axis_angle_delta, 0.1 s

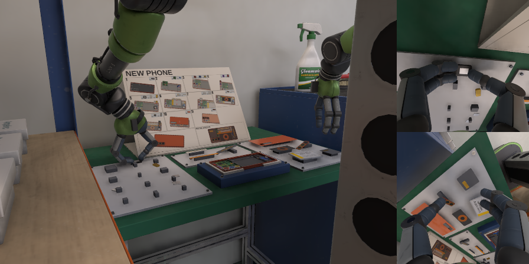R 298 -291 86, 0 0 -100, -87 50 0, 65, tips 0 -42 146, 12 40 147, -12 40 147. L 498 232 0, 0 -7 -100, 3 -100 7, 16, tips 0 17 128, 12 -16 130, -12 -17 130. Base. Camera -282 428 271, 87 -44 -23, -46 -89 -2

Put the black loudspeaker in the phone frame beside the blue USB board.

right position: 0.0 0.0 0.0; gripper: 6.5; thumb: 0.0 0.0 0.0; index: 0.0 0.0 0.0; middle: 0.0 0.0 0.0
left position: 0.0 0.0 1.0; gripper: 1.3; thumb: 0.0 -0.2 0.0; index: 0.0 0.2 0.0; middle: 0.0 0.2 0.0
base: 0.0 0.0 0.0
